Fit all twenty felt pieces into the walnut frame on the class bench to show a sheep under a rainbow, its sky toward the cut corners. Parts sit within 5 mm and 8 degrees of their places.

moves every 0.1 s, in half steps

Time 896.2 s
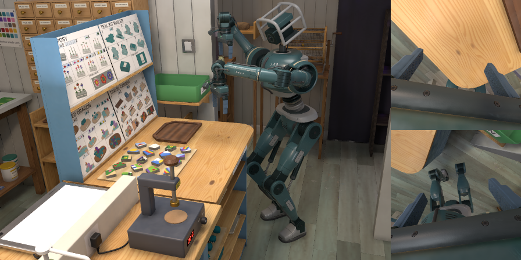C522 R535630828500600501461499592110e543592901 L521674730501600500461500592110e593631710

hold
B500501500
B499504500
B498509500
B497514500
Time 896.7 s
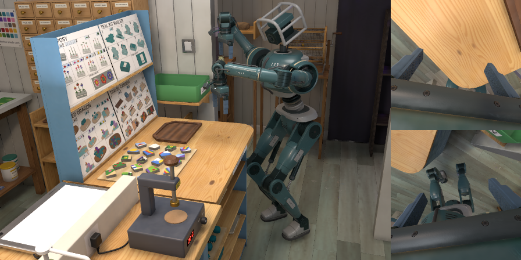C522 R536630827500600501461499592110e544592899 L522674728501600500461500592110e594631709

B496518500
B494522500
B494525500
B493528500
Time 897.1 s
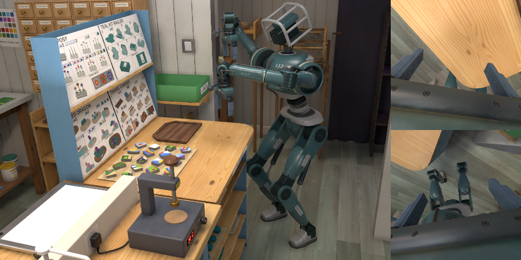C522 R542630819500600501461499592110e550592892 L528674721501600500461500592110e599631701

B493531500
B492534500
B492536500
B491537500
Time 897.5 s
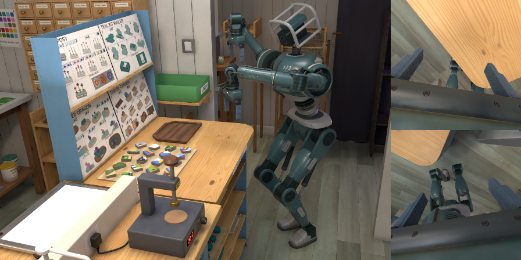C522 R551630807500600501461499592110e559592880 L536674709501600500461500592110e608631689

B491537500
B491537500
B491537500
B491536500
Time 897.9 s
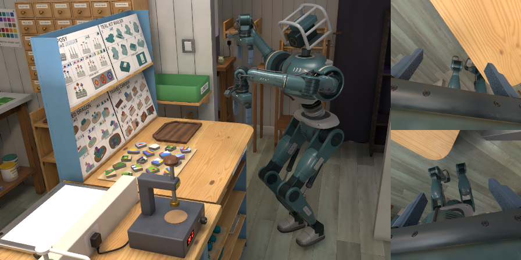C522 R561630793500600501461499592110e569592866 L546674695501600500461500592110e618631676

B492535500
B492533500
B493530500
B494527500
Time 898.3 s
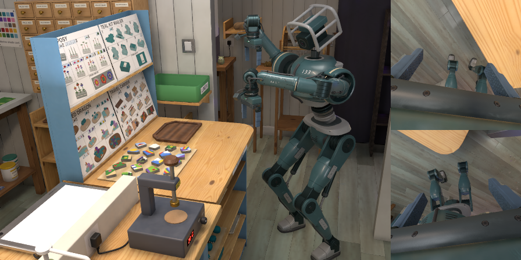C522 R569630781500600501461499592110e578592854 L555674683501600500461500592110e627631664

B495524500
B495520500
B496516500
B497512500
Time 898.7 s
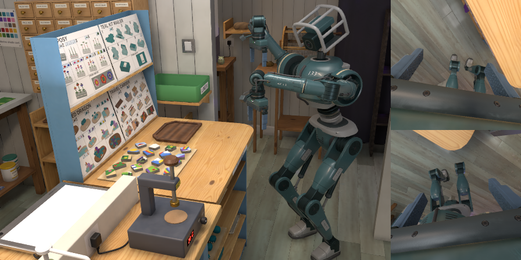C522 R575630773500600501461499592110e583592847 L561674675501600500461500592110e632631656

B498508500
hold
B504503504
B511506510
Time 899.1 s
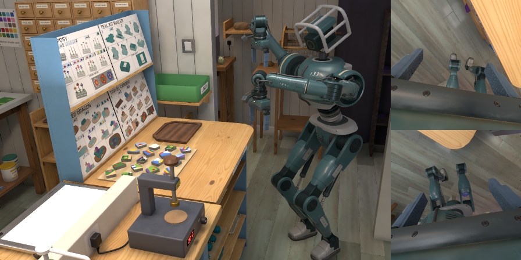C522 R576630772500600501461499592110e584592844 L562673673501600500461500592110e634631654

B520510517
B529515524
B536520531
B542523537
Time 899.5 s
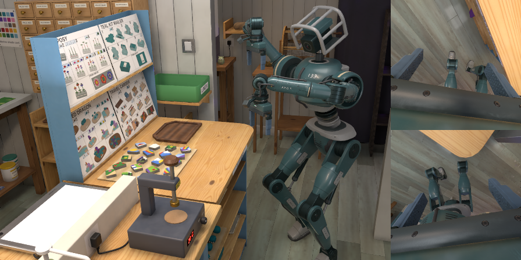C522 R568630755500600501455499589110e571592828 L561674656501600500455500589110e634631642

B548526543
B553529547
B557532550
B558533551
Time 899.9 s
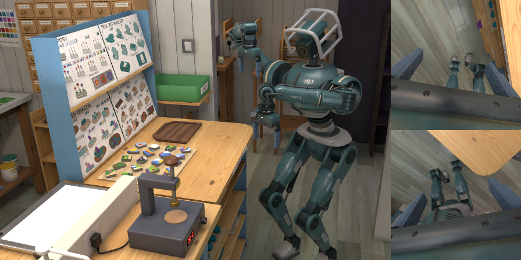C522 R556630721500600501443499582110e549592794 L563674622501600500443500582110e637631618

B559533553
B559533553
B558532551
B555531548
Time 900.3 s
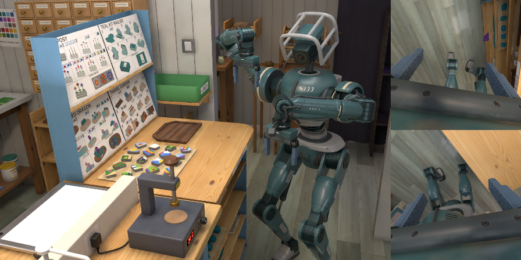C522 R549630680500600501430499572110e530592751 L571674584501600500430500572110e645631592

B551529545
B546526541
B541522536
B534518530
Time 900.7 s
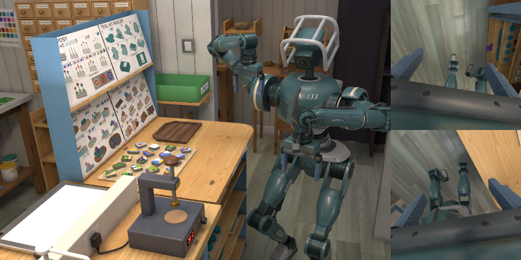C522 R548630647500600501422499562110e520592716 L582674554500600501422500562110e654631572

B527514524
B518509516
B509505508
hold
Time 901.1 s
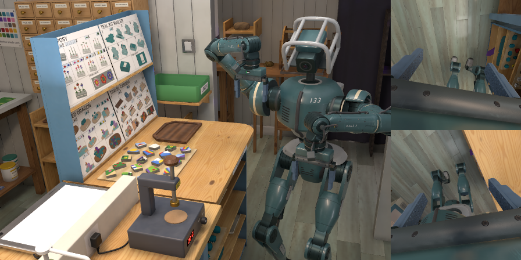C522 R548630634500600501419499558110e517592701 L588674543500600501419500558110e659631564

hold
hold
hold
hold
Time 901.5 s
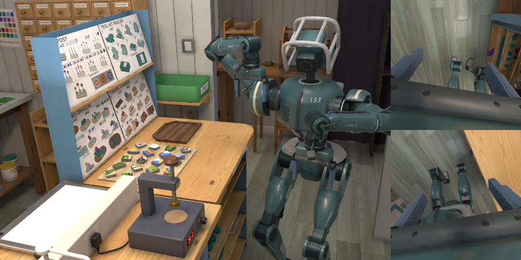C522 R548630634500600501419499558110e517592701 L588674543501600500419500558110e659631565

hold
hold
B504500500
B515501501
B531502502
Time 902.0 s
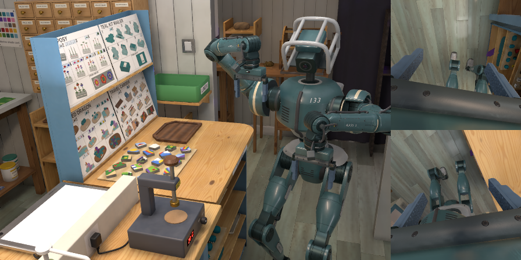C522 R548630634500600501419499558110e516592699 L587673543500600500419500558110e658631562

B544502502
B553502503
B556503503
B552503503
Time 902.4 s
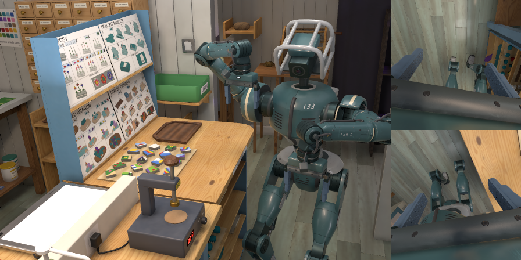C522 R537630616500600501418499558110e504592680 L578674525501600500418500558110e647631545

B543502502
B530501502
B513501501
hold
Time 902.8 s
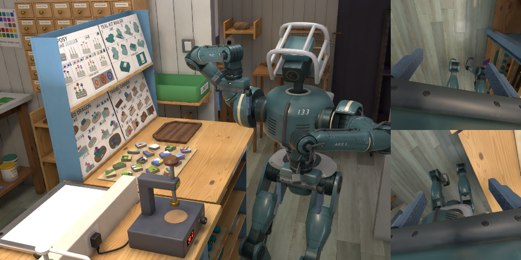C522 R528630601500600501418499557110e497592667 L569674510501600501418500557110e640631533

hold
hold
hold
hold
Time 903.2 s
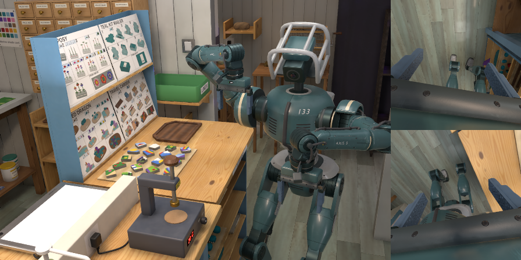C522 R529630602500600501418499557110e497592668 L570674511501600500418500557110e641631533

hold
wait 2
R500498500 L500498500
R500486500e500486500 L500486500e500486500
R500472500e500472500 L500472500e500472500
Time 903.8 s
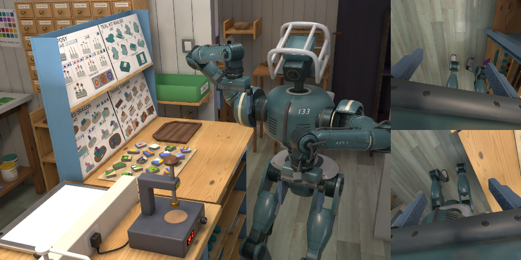C522 R529628602500600501418499557110e497591668 L570672511501600500418500557110e641630533

R500468500e500466500 L500468500e500466500
R500476500e500474500 L500476500e500474500
hold
hold
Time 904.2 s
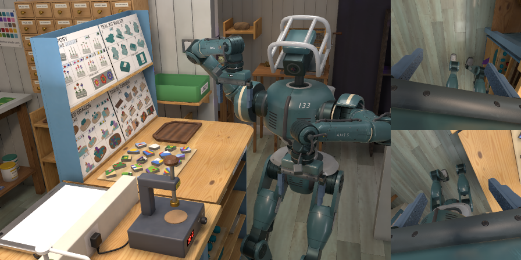C522 R529623602500600501418499557110e497586668 L570667511500600500418500557110e641624533

hold
hold
R490502507500508500500
R475504511500520500500
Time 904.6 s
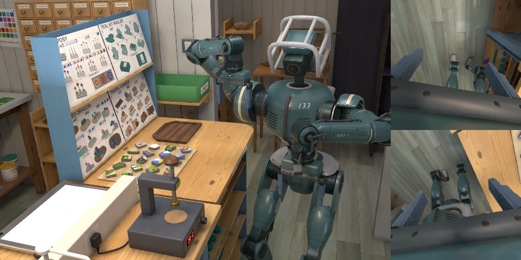C522 R528624602500600501419499559110e497586668 L570667511501600500418500557110e641625533

R451510521500536500500
R428514532500552500500
R410518539500566500500e473528558
R402520543500572500500e473534558
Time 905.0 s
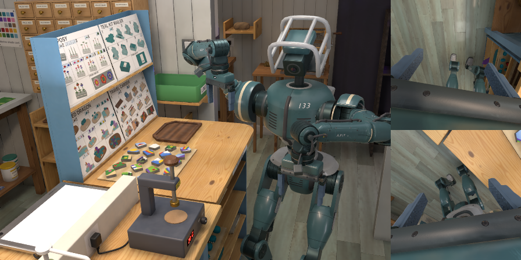C522 R514626608500600501446499584110e493590678 L570667511500600500418500557110e641625533

R400520545500574500500e477534557
R400518545500576500500e481534553
R398520544502576500500
R396520544502576500500
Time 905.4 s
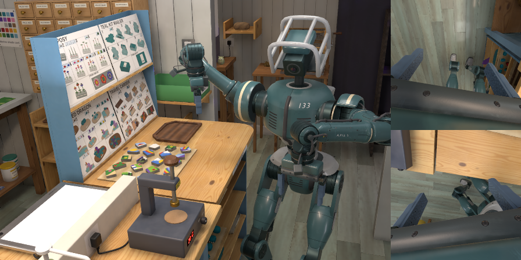C522 R492631618501600501500499600110e488598690 L570667511500600500418500557110e641625533

R398520544500574500500
R400520543500574502500e500516534
R398520544502574502500
R398518544502574502500
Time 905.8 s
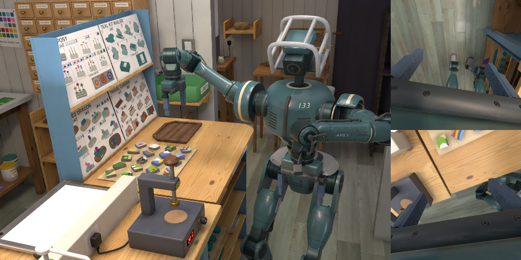C522 R470635628501600501553499585110e487603698 L570667511500600500418500557110e641625533

R398518544500576500500
R398518544500576502500
R396520544500576502500
R398520544502574502500
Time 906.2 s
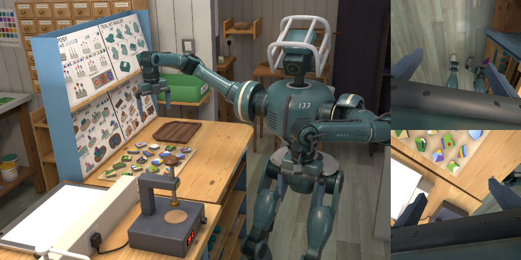C522 R448639638501600500591499542110e486606699 L570667511500600500418500557110e641625533

R398520544502574500500
R398518542500574502500
R406518539500568502500
R418514534500560502500
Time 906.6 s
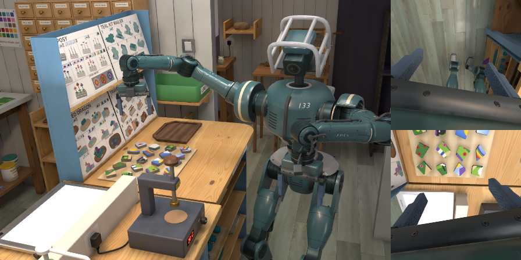C522 R426644647501600500599499488110e483607693 L570667511501600500418500557110e641625533

R441510523500542502500
R463506514500526502500
R482500505
R494498500500502502500
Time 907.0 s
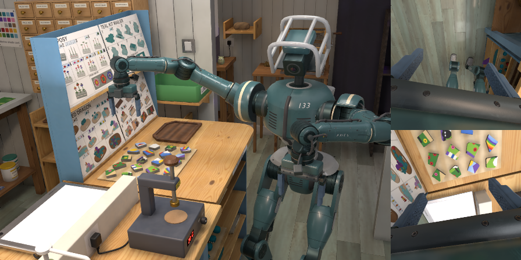C522 R418645651501600500594499466110e481608688 L570667511501600500418500557110e641625533

hold
hold
R506500500500492500500
R516500501500480500500
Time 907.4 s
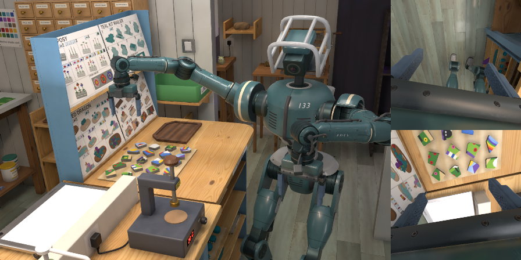C522 R418645651500600500596500470110e481607688 L570667511501600500418500557110e641625533

R534500504500460502500
R548498507500442502500
R559498509500430500500
R565500511500424500500
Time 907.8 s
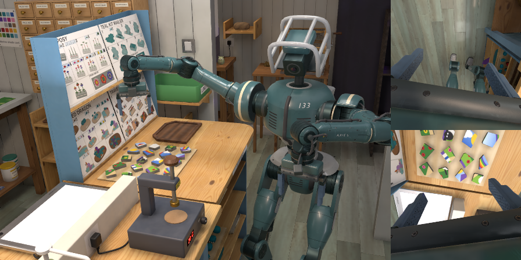C522 R428645652500600500600500508110e484610699 L570667511501600500418500557110e641625533

R569500510500420500500e513528557
R571498510500418500500e521510551
R569498510500418500500e530490544
R569500510502418500500e536478540
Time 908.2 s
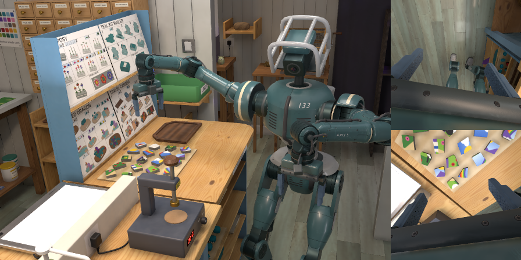C522 R444645655499600500572501570110e488612711 L570667511501600500418500557110e641624533

R563500509502426500500e540472534
R555500509500436500500e534480528
R540500506500454498500e525486519
R524500505500472498500e519484509
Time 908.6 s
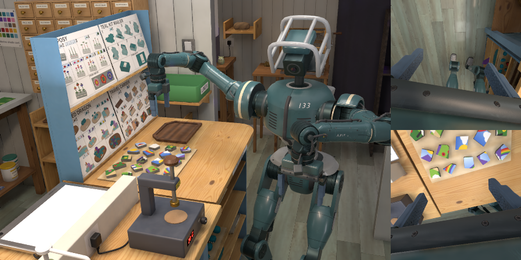C522 R455645657500600500537500593110e495608717 L570667511501600500418500557110e641625533

R510500501e510488503
R502500500500496500500e504496500
R500500500
hold
